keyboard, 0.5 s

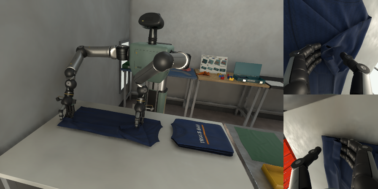R -493 604 897, -8 87 -48, 16 48 86, 53, tips 0 -36 145, 23 35 147, 0 35 147, -23 33 147. L 10 604 862, -8 93 -37, -19 -38 -91, 52, tips 0 35 145, 23 -34 147, 0 -35 147, -23 -33 147. Base. Camera 645, 3 41 91, 100 -6 0

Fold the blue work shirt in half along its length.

R> d1 r2 w5 i1 z2 L> r1 w5 z3
